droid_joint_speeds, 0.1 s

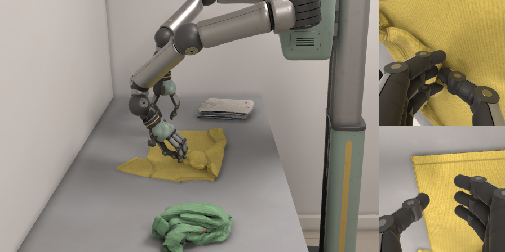R joints 93 18 -124 81 -58 8 -29, 570 -132 93, -1 -1 -100, -100 -7 1, 32, tips 0 -25 145, 23 24 146, 0 24 146, -23 24 146. L joints 80 6 -134 50 -72 46 -67, 472 167 36, -57 -4 -82, 79 -33 -53, 0, tips 0 5 143, 23 -4 145, 0 -12 148, -23 -4 145. Torso joints 835. Base. Camera 200 1886 763, 13 -93 -33, -99 -13 -3

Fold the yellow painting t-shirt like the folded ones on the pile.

[0.00, 0.00, 0.00, 0.00, 0.00, 0.00, 0.00, 0.75, 0.000, 0.000, 0.000, 0.000, 0.000, 0.000, 0.000, 0.000, 0.000, 0.000, 0.000, 0.000, 0.02, -0.03, -0.05, -0.06, -0.01, 0.07, -0.04, 0.96, 0.000, -0.021, 0.002, 0.000, 0.031, -0.003, 0.000, 0.034, -0.002, 0.000, 0.030, -0.003, 0.000, 0.000, 0.000, 0.00]
